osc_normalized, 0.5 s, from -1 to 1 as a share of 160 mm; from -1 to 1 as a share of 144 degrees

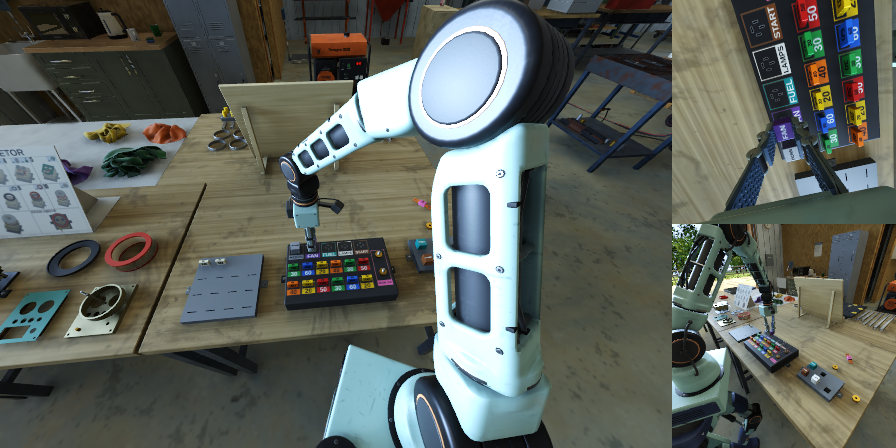R 350 354 92, 0 0 -100, -92 -40 0, 26. Base. Camera -7 159 657, 61 20 -77, 31 -95 0

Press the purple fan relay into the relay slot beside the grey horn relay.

[0.000, 0.002, -0.018, 0.000, 0.000, 0.000, 0.99, 0.000, 0.000, 0.000]
